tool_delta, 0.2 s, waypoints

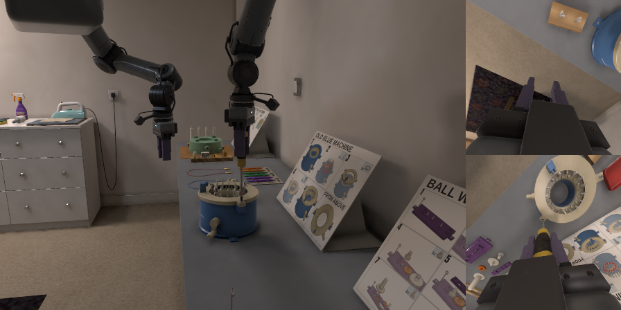R 25 207 926, 0 100 0, 29 1 96, 30. L -239 282 1181, 1 100 0, 48 -1 -88, 36. Base. Camera 473, 0 23 97, 100 -1 0

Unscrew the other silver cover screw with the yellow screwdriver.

R500499503500500468470 L500500500 B500500500
